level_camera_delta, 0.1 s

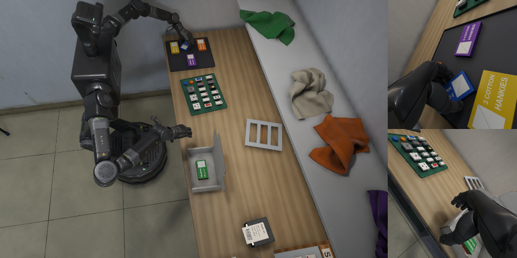R -36 1261 626, 3 100 2, 82 -4 58, 79, tips 15 0 124, 21 94 126, 4 94 125, -13 94 122, -28 95 107. L -12 1414 1468, 5 99 9, -86 0 51, 53, tips 16 -11 125, 21 -79 125, 4 -79 126, -13 -78 121, -28 -90 109. Base. Camera 2234, 3 88 47, 100 -3 0

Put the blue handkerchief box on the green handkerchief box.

R500500500t500500500i500500500r500500500l500500500 L500493500500500500485t500488499i500507499m500504499r500502501l500500500 B500500500
